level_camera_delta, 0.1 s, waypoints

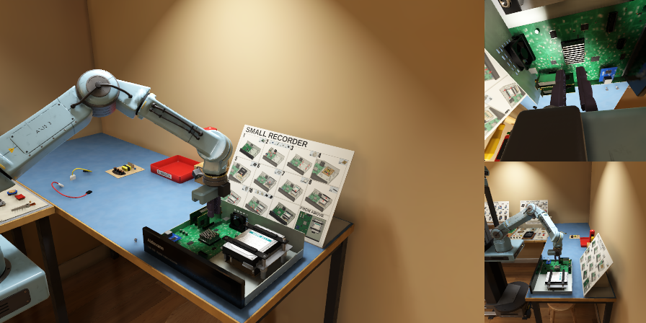R -69 548 999, 0 100 0, -60 0 -80, 16. Base. Camera 656, 1 37 93, 100 -2 0

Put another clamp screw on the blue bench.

R570489491500502500500 B500500500
